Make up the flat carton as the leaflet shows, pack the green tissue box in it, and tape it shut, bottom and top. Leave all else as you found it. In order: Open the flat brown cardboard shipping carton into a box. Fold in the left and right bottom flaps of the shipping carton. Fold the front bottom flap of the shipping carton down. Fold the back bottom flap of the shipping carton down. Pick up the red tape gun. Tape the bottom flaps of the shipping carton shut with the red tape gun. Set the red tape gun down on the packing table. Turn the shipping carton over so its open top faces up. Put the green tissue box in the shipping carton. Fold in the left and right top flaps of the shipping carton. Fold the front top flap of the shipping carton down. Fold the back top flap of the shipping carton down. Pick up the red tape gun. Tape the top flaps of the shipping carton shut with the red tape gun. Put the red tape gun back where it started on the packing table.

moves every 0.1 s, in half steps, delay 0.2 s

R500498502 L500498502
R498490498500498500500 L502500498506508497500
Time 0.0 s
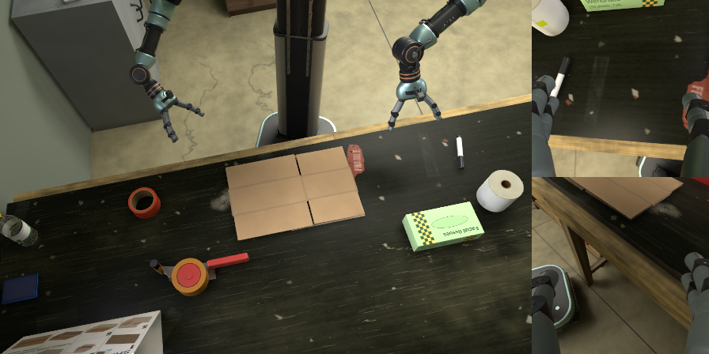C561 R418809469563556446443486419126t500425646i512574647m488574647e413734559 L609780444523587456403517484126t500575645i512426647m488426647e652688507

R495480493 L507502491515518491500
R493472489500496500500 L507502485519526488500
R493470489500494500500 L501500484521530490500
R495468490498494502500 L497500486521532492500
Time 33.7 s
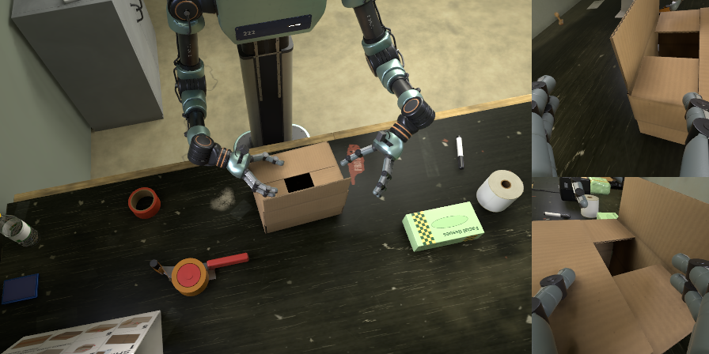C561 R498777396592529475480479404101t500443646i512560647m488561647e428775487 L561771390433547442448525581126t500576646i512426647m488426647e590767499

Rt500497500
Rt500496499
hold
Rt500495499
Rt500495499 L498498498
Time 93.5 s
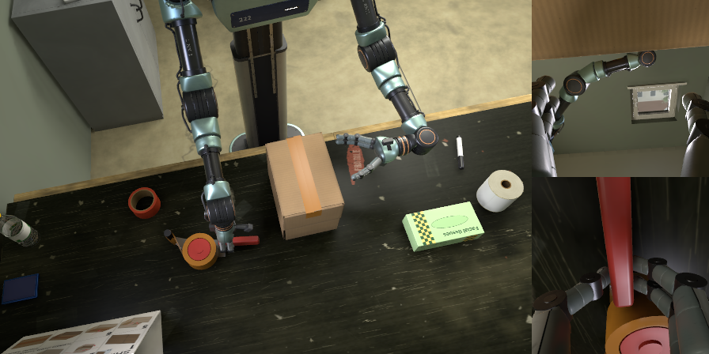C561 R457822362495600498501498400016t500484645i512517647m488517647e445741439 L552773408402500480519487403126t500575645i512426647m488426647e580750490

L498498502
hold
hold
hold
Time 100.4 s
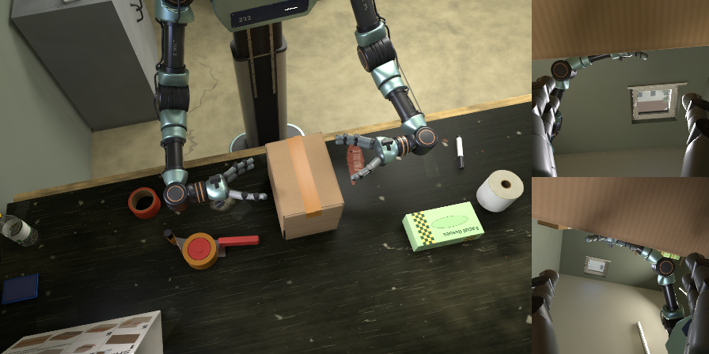C561 R482775393597507524475525593126t500425645i512574647m488574647e420751456 L552773408402500480519487403126t500575645i512426647m488426647e579750490

R498492504514506495500
hold
hold
hold
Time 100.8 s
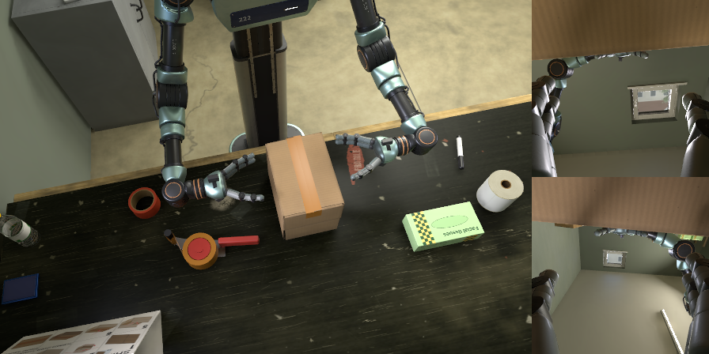C561 R482773393598500519481513597126t500425645i512574647m488574647e419752459 L552773408402500480519487403126t500575645i512426647m488426647e579750490

hold
R502496504
hold
hold
R500498504
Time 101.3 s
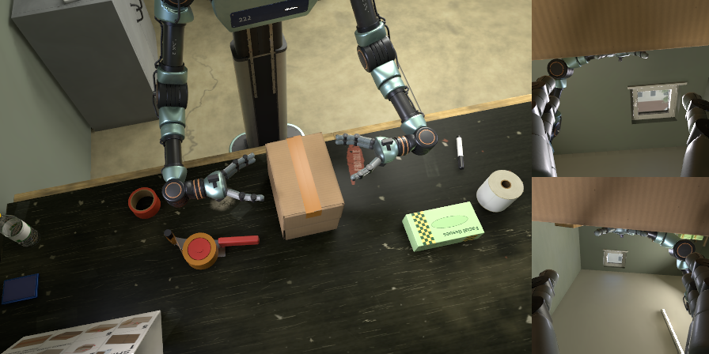C561 R482773393598500519481513597126t500425645i512574647m488574647e419753459 L552773408402500480519487403126t500575645i512426647m488426647e579750490

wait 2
R498502502 L500502502
R500512502e502514496 L500512502e500512496
R500528502e502530498 L500528502e500530498
R500542502e502542498 L500542502e500542498
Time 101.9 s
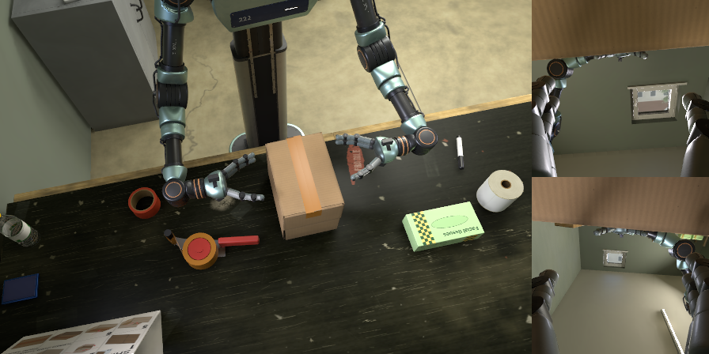C561 R482774393598500519481513597126t500425645i512574647m488574647e419753459 L552774408402500480519487403126t500575645i512426647m488426647e579751490

R500552502e504544496 L500552502e499542494
R500550502e505544494 L500550502e499542494
R500546502e502542496 L500546502e500542496
R500544502e502542496 L500544502e500542496
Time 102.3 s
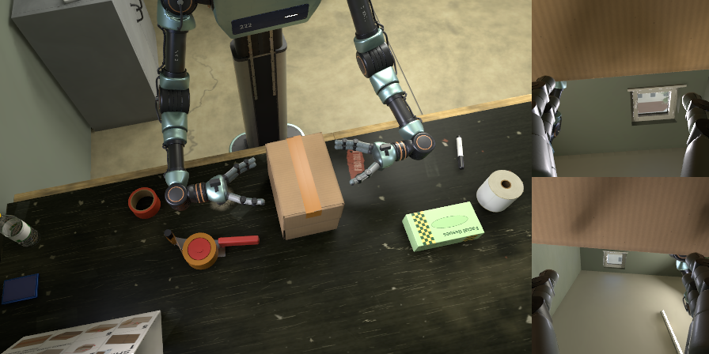C561 R482784394598500519481513597126t500425645i512574647m488574647e419763459 L552783408402500480519487403126t500575645i512426647m488426647e579760489

R500538502e502542498 L500540502e500542498
R500538502e500542498 L498540502e500542498
R500540502e500542498 L500540502e500542498
R500540502e500542498 L500538504e500542500
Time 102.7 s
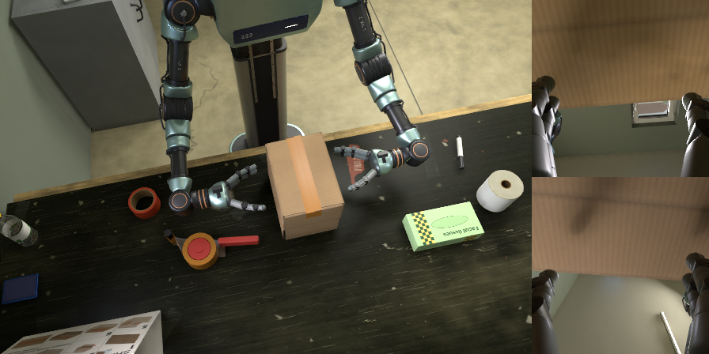C561 R482793393598500519481514597126t500425645i512574647m488574647e419772459 L552793408402500480519487403126t500575645i512426647m488426647e579769489

R500530502e498542500 L500528502e502544502
Re498528502 L500514502e502528502
hold
hold
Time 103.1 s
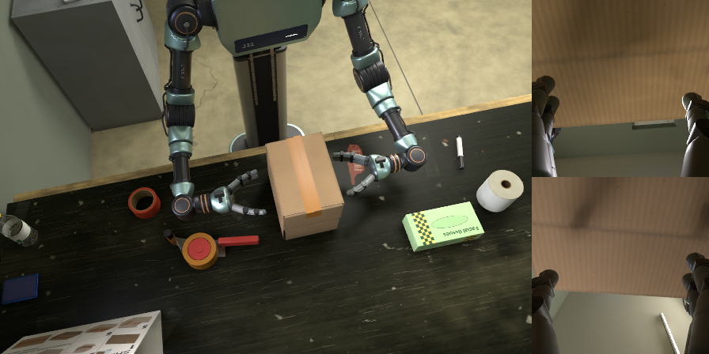C561 R482800393598500519481513597126t500425645i512574647m488574647e419780459 L552800408402500480519487403126t500575645i512426647m488426647e579778490

hold
hold
R531500511 L476498498
R558500521500502500500 L456498496500502500500
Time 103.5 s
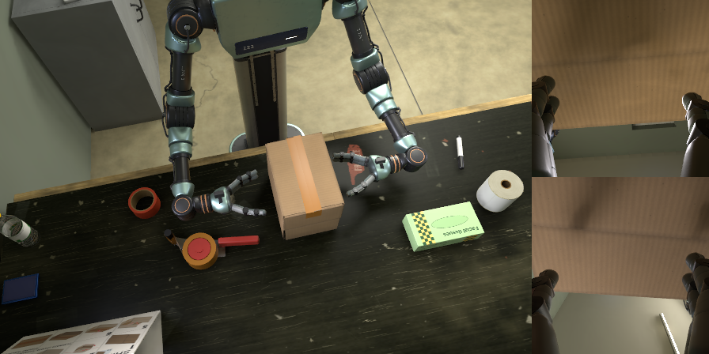C561 R482800394598500519481513597126t500425645i512574647m488574647e419780459 L552800408402500480519487403126t500575645i512426647m488426647e579778490

R553500519 L458498496
R527500510 L474496498
R516498503 L488486501492500497500
R512496503498500500500 L494474501486500497500
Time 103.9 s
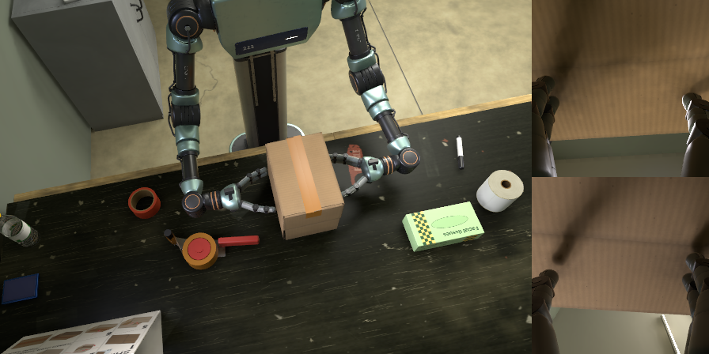C561 R491801396598500518482513597126t500425645i512574647m488574647e424782463 L545800407402500481519487403126t500575645i512426647m488426647e575779490

R510484505492500497500m500499500 L494464501482500496500
R507470507484500497500m500498501 L494462503480500496500
R505462507480500496500t500500501i500498501 L494462503474500496500i500502501m500501500
R504460504480502496500 L492464503466500495500
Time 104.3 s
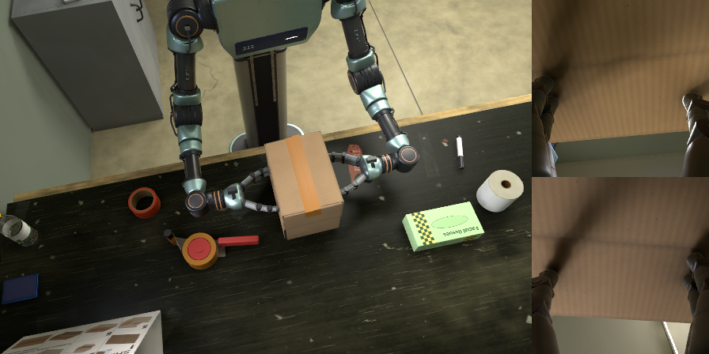C561 R493799396598500519481517597126t500425645i512575646m488575646e424783463 L545795407402501482518478404126t500576645i512424646m488425647e576780492

R504462504474502494500m500498501 L492468501462500495500i500503501
R504466504469500491500i500499500 L492472501462500495500
R505468507465500491500t500501500m500498500 L492476501460500494500t500498501
R505472507465500493500m500498500 L492480503461498492500i500504502
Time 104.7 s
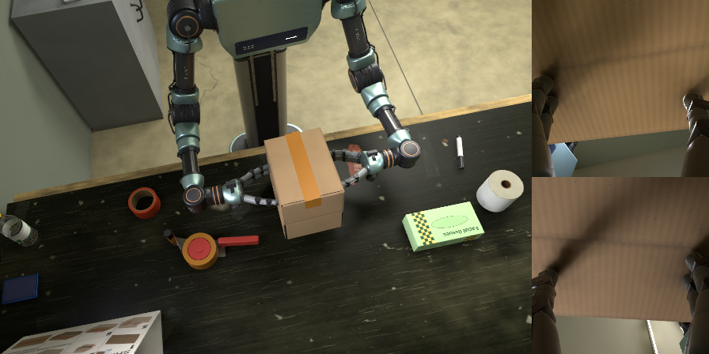C561 R492792397598501518483535592126t500424646i512574647m488575647e422783464 L545789408402501482516457411126t500576645i512424646m488425646e576780493

R503476506463500493500 L492482503459498492500
R503480506463500491500m500498501 L490484503461500492500i500505502
R503484506465500491500t500502501 L490486503460500494500t500497502m500502501
R503484506463500491500 L492488503460500494500i500505502
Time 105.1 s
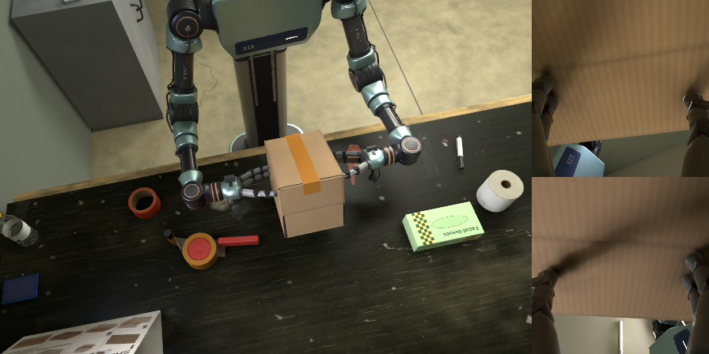C561 R492787397598501518485559579126t500424645i512574646m488574646e420783465 L544785408402501481514434426126t500576645i512424646m488425646e576781495

R505486507463500493500 L492494503461500492500i500505502
R505490507465500493500t500502501 L492498503463500493500t500497501i500505502m500502501
R505496507465500491500t500503501 L490502503463500493500i500505502
R505500507463500491500i500498501 L490504503463500493500t500496501
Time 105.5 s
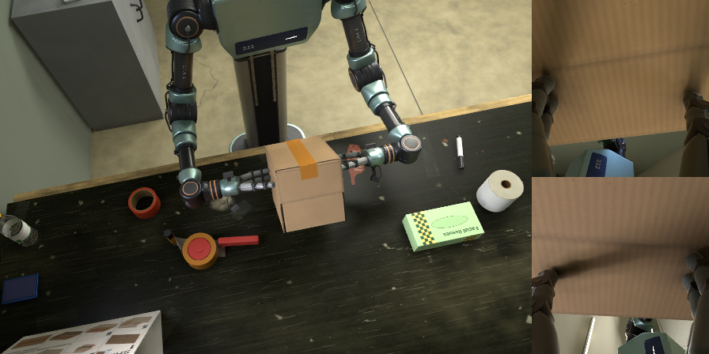C561 R492784398598501518488579560126t500424645i512574646m488574646e419783466 L544784408402501481510416446126t500576645i512426647m488426647e577781495

R505502507463500491500 L490504501463502493500
R505504507463500493500m500497502 L490504501463502493500
R503504506463500493500m500496502 L490504503463500493500t500495502m500502501
R503504506463500491500i500497502 L490506503463500493500
